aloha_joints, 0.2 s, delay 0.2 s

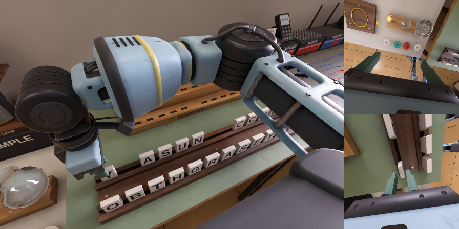R joints 124 6 -91 100 96 -89 4, 414 50 942, 1 0 -100, -100 1 -1, 24. L joints 13 119 35 111 122 -95 35, 402 381 1117, 0 0 -100, 0 -100 0, 110. Torso joints 387. Base. Head -24 46. Camera 195 -33 1291, 63 -28 -72, -41 -91 0
[0.227, 2.077, 0.615, 1.931, 2.135, -1.659, 0.610, 1.00, 2.172, 0.111, -1.585, 1.740, 1.667, -1.549, 0.063, 0.22, 0.387, 0.000, 0.000, 0.000, -0.420, 0.804]

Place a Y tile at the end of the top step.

[0.228, 2.077, 0.615, 1.931, 2.135, -1.660, 0.610, 1.00, 2.123, 0.111, -1.622, 1.745, 1.613, -1.514, 0.068, 0.22, 0.387, 0.000, 0.000, 0.000, -0.420, 0.804]
